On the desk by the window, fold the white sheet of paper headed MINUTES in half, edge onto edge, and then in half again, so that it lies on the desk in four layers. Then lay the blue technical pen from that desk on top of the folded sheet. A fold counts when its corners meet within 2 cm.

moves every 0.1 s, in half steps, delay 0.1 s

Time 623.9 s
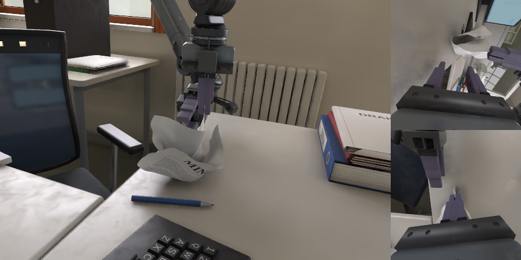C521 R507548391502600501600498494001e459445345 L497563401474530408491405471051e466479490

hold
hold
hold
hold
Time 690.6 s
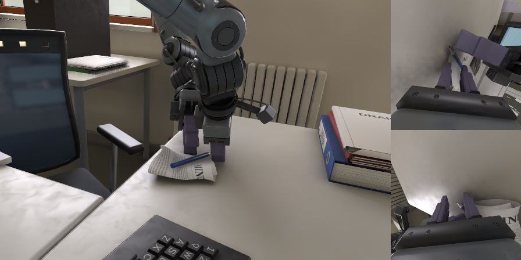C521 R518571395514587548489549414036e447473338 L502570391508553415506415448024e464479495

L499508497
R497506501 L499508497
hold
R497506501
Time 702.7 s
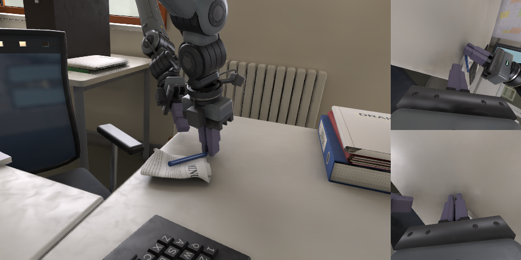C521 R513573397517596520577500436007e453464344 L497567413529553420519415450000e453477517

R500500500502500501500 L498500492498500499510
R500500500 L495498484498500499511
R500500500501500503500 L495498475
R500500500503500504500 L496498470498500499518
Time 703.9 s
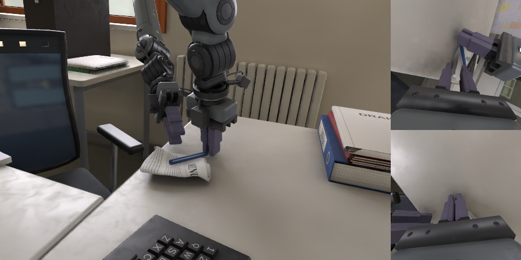C521 R513573397510597523576507436007e453464347 L494567398530550419518413453023e455482509

R500500500502500505500 L510508469
L514508469
R500500500503500504500 L513508471
R501500498503500504500 L512508474
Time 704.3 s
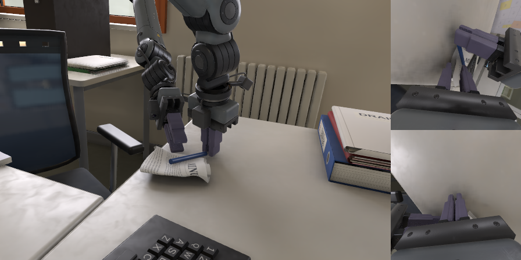C521 R513573397507597524576511436007e453464350 L496569391530550419518413453023e456484502

R500500500501498503500 L507510483
R502500501501498503500 L505510491
L502506496
R500500500
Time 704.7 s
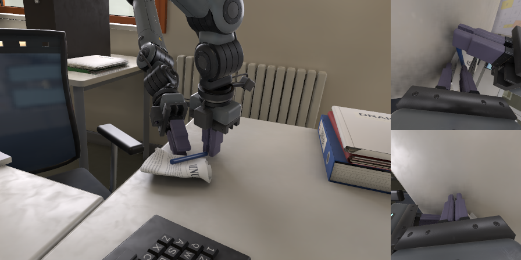C521 R513573397504597526576514437007e453465353 L497571387530550419518413453023e457486498

hold
hold
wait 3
R500498496
hold
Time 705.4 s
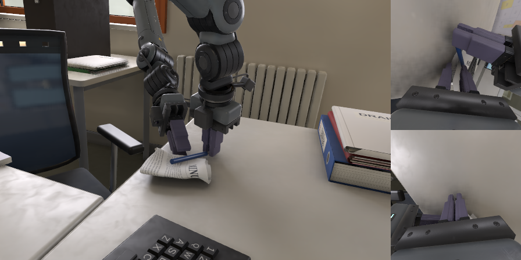C521 R513573397504597526576514437007e453465353 L497571387530550419518413453023e457486498

R501500498
hold
hold
hold
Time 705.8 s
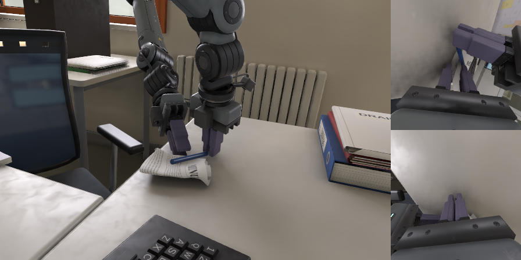C521 R513573397504597526576514437007e453465352 L497571387530550419518413453023e457486498

R501500498502500501500 L500500500
R501498498504502502500 L500496500
R500498500504502505500 L499492502500502500500
R500500500506500506500 L499488502500504500500
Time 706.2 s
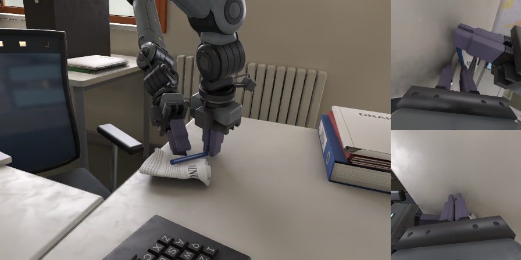C521 R514573397503596527575516436007e453465352 L497570387530550419518413453023e457486498

R499500502509500505500 L500492500500506500500
R500500500509500505500 L499496497500508500500
R499500497507500504500 L499498490500510500500
R500500500505500503500 L499498488500510500500
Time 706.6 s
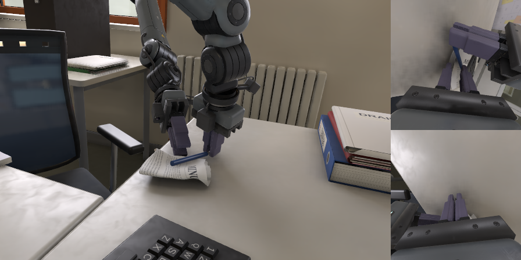C521 R514572397499594533575522437007e453466354 L497569387525550417515413452023e458485499

L501500489500508500500
L499504493500506500500
L499510497
L499512497
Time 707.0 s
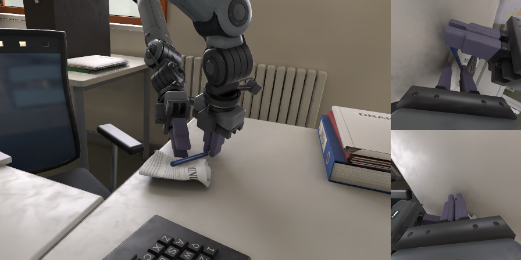C521 R514572397499594535574524438007e452466355 L497569385521550416513413452023e460484496

L501510498
R500500500 L500506500
L499504502
hold
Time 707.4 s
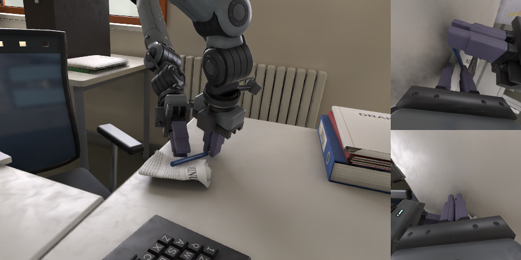C521 R514572397499594535574524438007e452466355 L497571384521550416513413452023e459485495

hold
hold
hold
R499500502
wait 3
L500504504
R498502499500502500500 L499504506500498500500
L500504509
R500500500500502500500 L501504512503498499500
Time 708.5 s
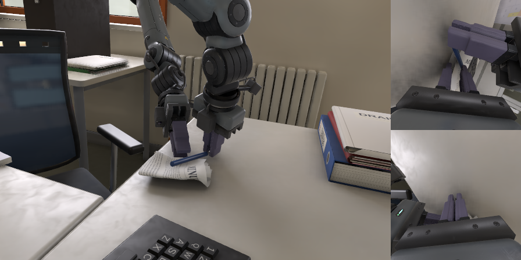C521 R513573397499594535574524437007e452466355 L497571385521549416513413452023e459485495

R500500500500502500500 L501504514503496499500
R501500498500502500500 L501504514
R499500497500502500500 L501504514500496500500
R501500498500502500500 L500504516
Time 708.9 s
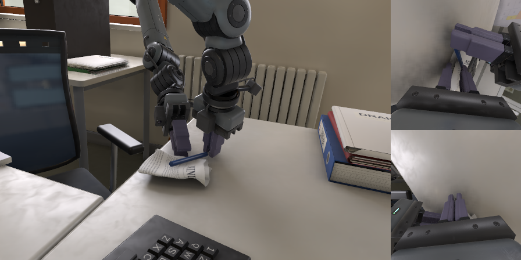C521 R514573397499594535573524436007e452466354 L498570387523549416513413452023e458485497

R501500498500502500500 L500504516502498501500
R500500500500502500500 L500504513502498501500
L499504511
L498504508502498501500
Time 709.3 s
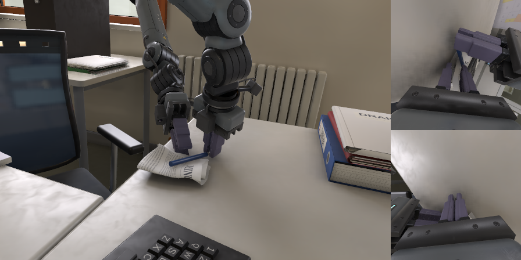C521 R514573396500594535572524435007e452466353 L498570389524549417515413453023e458485499

R500500500
hold
hold
R500500500500502500497
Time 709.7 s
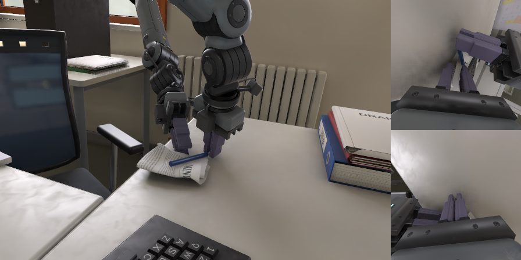C521 R514573396500594535572524435007e452466353 L498571390525550417515413453023e457485500

hold
R498500499500500500500
hold
R500500500497500501500
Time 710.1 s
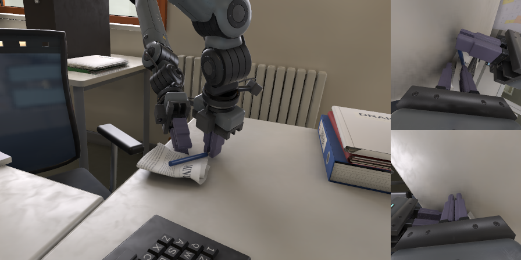C521 R514572396500594534572524434006e452466353 L498571390525550417515413453023e457485500

hold
R498500504495498502500
R498498499490498501500
R499498502490498501500
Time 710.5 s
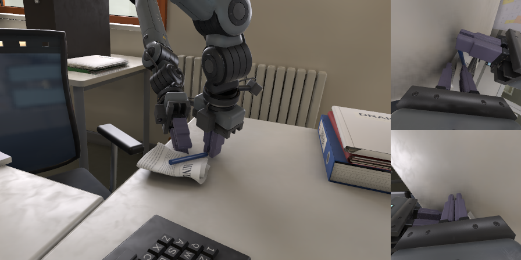C521 R514572396499595531572522434006e452466355 L498571390525550417515413453023e457485500

R500498500492498502500
R499498502492498502500
R502498501
R500498500497500501500
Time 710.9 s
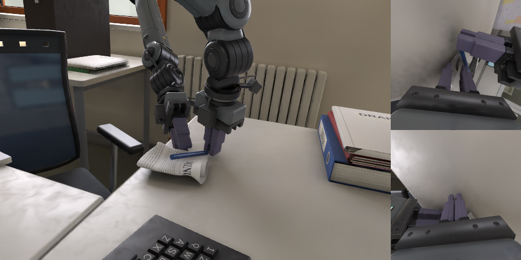C521 R514572396497597525573519434006e452466362 L498571390525550417515413453023e457485500

hold
hold
hold
R501500498502502501500
R502500496503504504500
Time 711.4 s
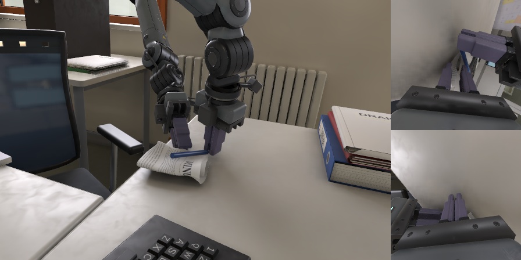C521 R514572396497597525572519434006e452465363 L498571390525550417515413453023e457485500

R501500494503508504500
R501500494503510504500e503496486
R501500489503512504500
R501500489504512502500
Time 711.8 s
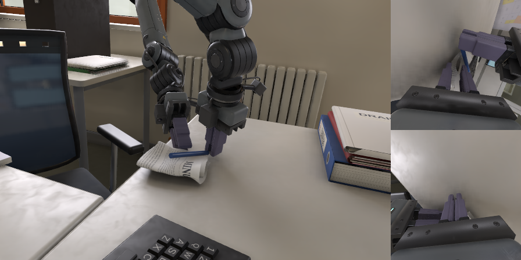C521 R514572395496596527567522430006e452466363 L498571390525550417515413453023e457485500

R500500491504512502500
R501500489504512502500
R500500491502512501500
R499500490502510501500
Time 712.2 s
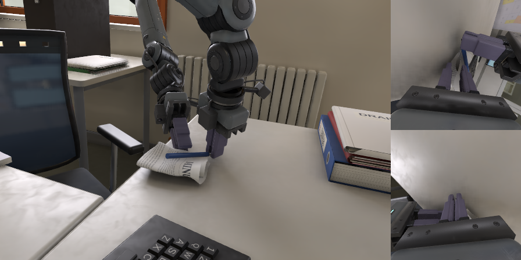C521 R515572393498596529560525424006e452465359 L498571390525550417515413453023e457485500

R499500493502508501500
R498500495500506500500
R498500499
hold
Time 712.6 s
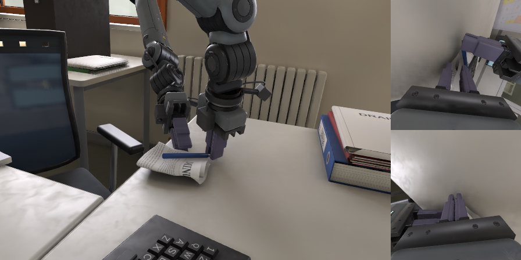C521 R514572391499595530556526421006e453465354 L498571390525550417515413453023e457485500

hold
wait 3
R500502500500502500500
R498502499501502498500
R498502499500502496500
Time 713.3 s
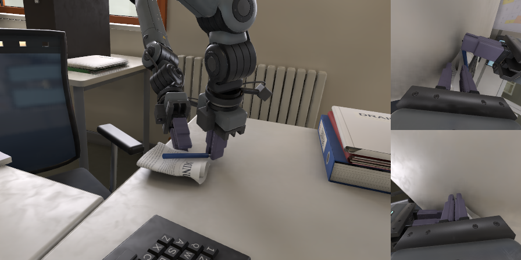C521 R515572391499595530555525421006e453465353 L498571390525550417515413453023e457485500

hold
R500502500501502498500
R500502500502502496500
hold
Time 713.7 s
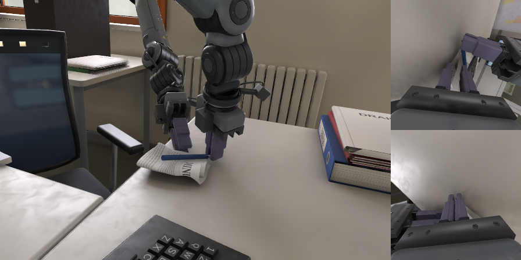C521 R514572391502595530555524420006e453465349 L498571390525550417515413453023e457485500

R499500497499500497500
R497500501
R496500498498502499500
R497500496
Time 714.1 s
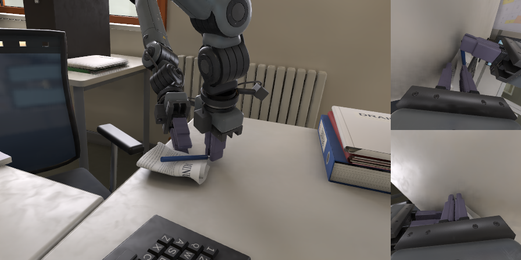C521 R514572391504595530555523420006e453465346 L498571390525550417515413453023e457485500

hold
hold
hold
R498502499499500497500
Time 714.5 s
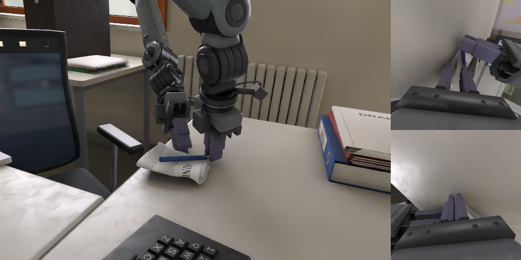C521 R514572390504595530555523419006e453465345 L498571390525550417515413453023e457485500

hold
R498500499501500498500
R500500500502502496500
R500500500502502496500
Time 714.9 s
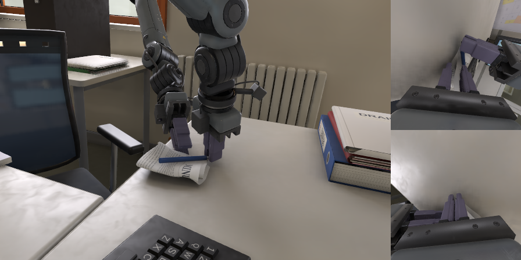C521 R514572390506595530555522419006e452465343 L498571390525550417515413453023e457485500

R498502499502502496500
R499500502502502496500
R498500499
R498500499499500497500
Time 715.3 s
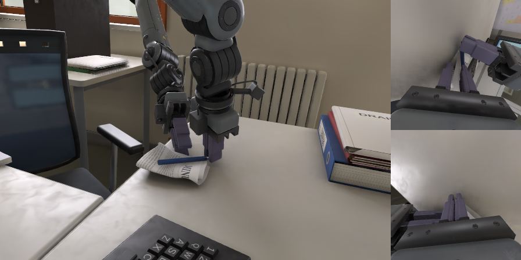C521 R514572390509595531554521419006e452466339 L498571390525550417515413453023e457485500

R500502500500500496500
R500502500501500498500
hold
hold
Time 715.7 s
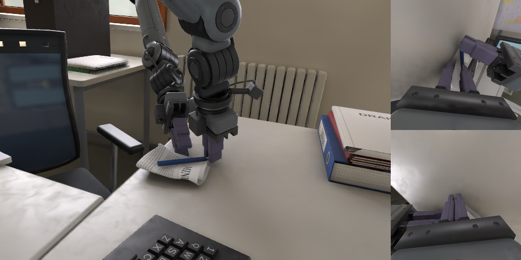C521 R514573390511594531554520419006e451466338 L498571390525550417515413453023e457485500

L501502503
L500498504
L501494507
L500492509
L499490511
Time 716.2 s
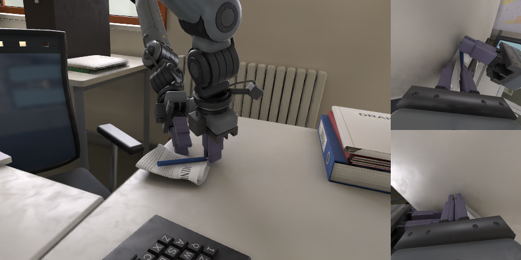C521 R514573390511595531554520419006e451466338 L498570391525550417515413452023e458484501

L497492514
L499494518e502490513
L500496516e503488511
L503494515501500498500
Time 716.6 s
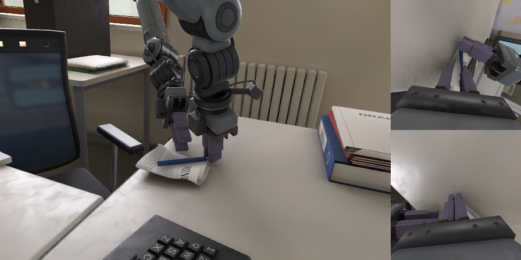C521 R514573390511595531554520419006e451466338 L497568394525550417515414452023e458482504

L502496517503500499500
L505498516
L506498515502500501500
L507496513
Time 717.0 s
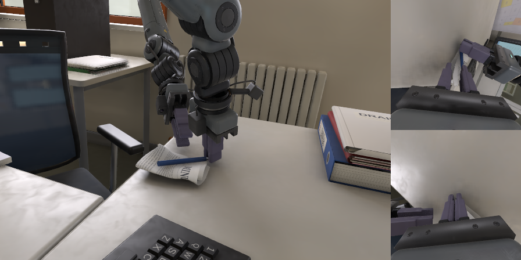C521 R514573390511595531554520419006e451466338 L498567398525551418515414451023e458480506

L508496511502500501500
L509498509
L508498507502500501500
hold
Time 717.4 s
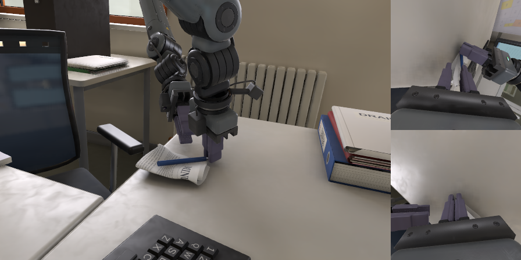C521 R514573390511595531554520419006e451466338 L500567400525552418516415450023e458479508

L500500500
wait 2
R501500498
hold
R502500496498500499500
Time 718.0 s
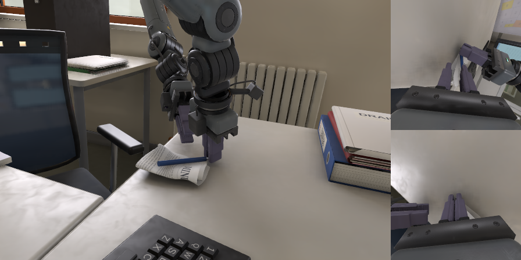C521 R514573390511595531554520419006e451466338 L500567400525553419516415450023e458479508

R505500496
R506500494498500499500
R506500494498500499500
R505500496496500498500
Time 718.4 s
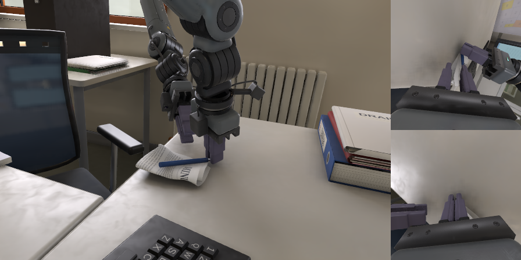C521 R515573389511595530555519418006e452466338 L500567400525553419516415450023e458479508

R505498496
R505498496498500499500
R506500494
R505500496499500497500
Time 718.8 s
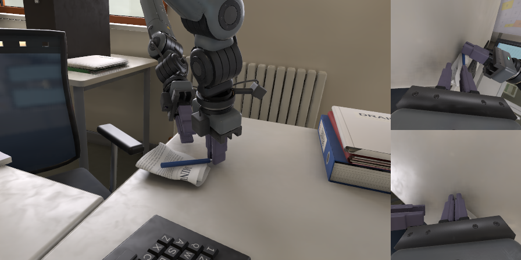C521 R516572388512595528555517418006e452465339 L500567400525553419516415450023e458479508

R503500495
R503500495498500499500
hold
R503500499
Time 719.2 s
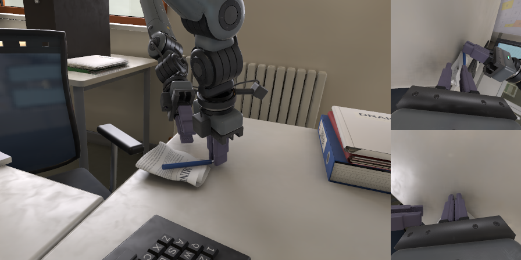C521 R516572387513595527555516418006e452465338 L500567400525553419516415450023e458479508

hold
hold
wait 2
L499500497
L498500495500500500503
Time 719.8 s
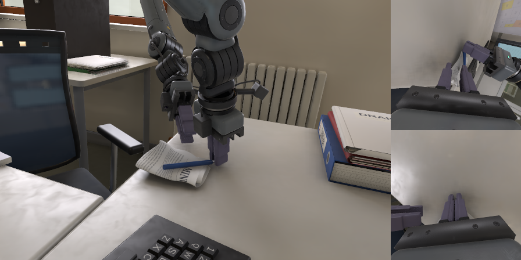C521 R517573387513595527555516418006e452465339 L500567400525553419516415450023e458479508

L497498489
L498498487500500500505
L497500485
L496500486498500499500
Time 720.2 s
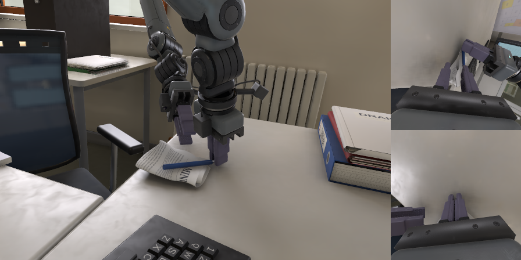C521 R517573387513595527555516418006e452465339 L500566398525553419516415450028e459479507

L496500486
L497500485
L499500486
L497500485498500499500
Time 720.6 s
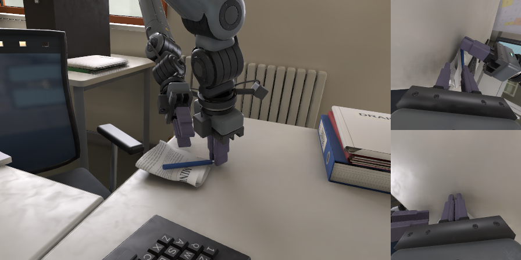C521 R517573387513595527555516418006e452465339 L499566395525552418516415450028e459480505

L497502485
L497502485498500499500
L500502484
L500504487498500499500
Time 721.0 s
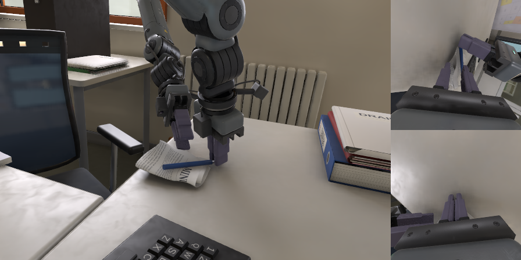C521 R517573387513595527555516418006e452465339 L498567391525551418515414452028e459482503

L499508488
L498510492
L498510495
L501512498
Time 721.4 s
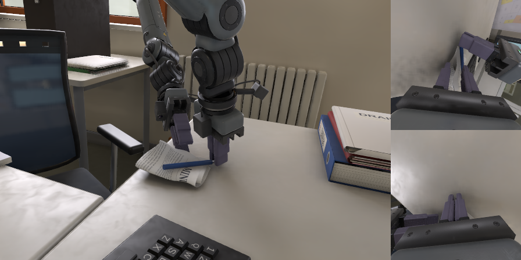C521 R517573387513595527555516418006e452465339 L498569389525550417515413452028e458483500

L502510501
L500508500
hold
hold
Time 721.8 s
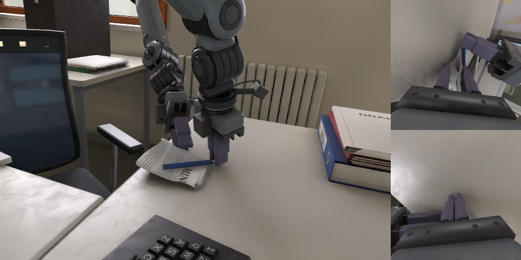C521 R517572387513595527555516418006e452465339 L498570389525550417515413452028e458484499

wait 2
R500500500499500502500
R499500502498500504500
R499498502497500505500
R498498499497500505500
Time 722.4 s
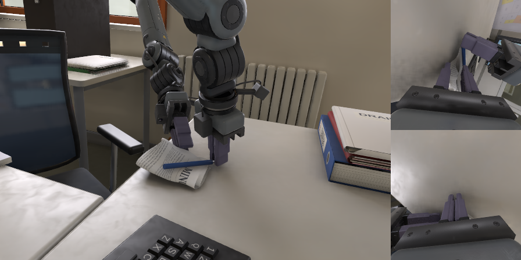C521 R517573387512596526555516418006e452465340 L498570389525550417515413453028e458484499

R498498499499498506500
R499498502499498506500
R498498504
R495498504500500504500
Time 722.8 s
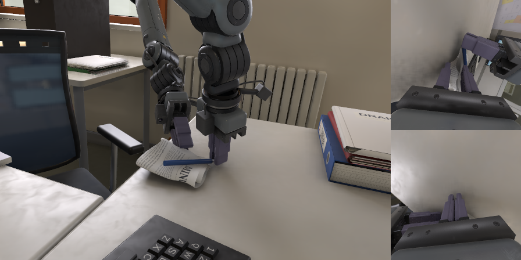C521 R517572387507596525555517418006e453465345 L498570389525550417515413453028e458484499

R495500502
R495500504
R495500504501500503500
R495500504
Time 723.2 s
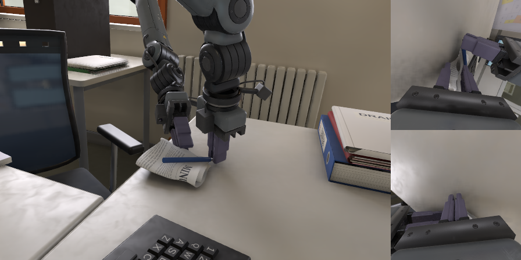C521 R516572388506597525554518418006e453464346 L498570389525550417515413453028e458485499

R494500506
R495500502502500501500
R497500501
R499500502
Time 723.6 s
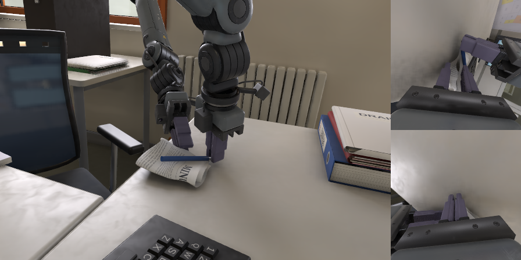C521 R515572389504596526554520418006e453465346 L498570389525550417515413453028e458485499

R498500504
hold
hold
hold
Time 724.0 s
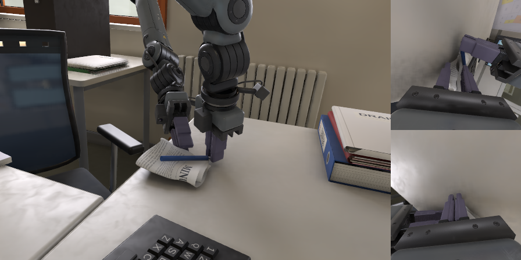C521 R515572389504596526554520418006e453465346 L499570389525550417515413453028e458485499

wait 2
R498502499503500499500
R498502499504500497500
R498502499502500496500
R500502500502502496500
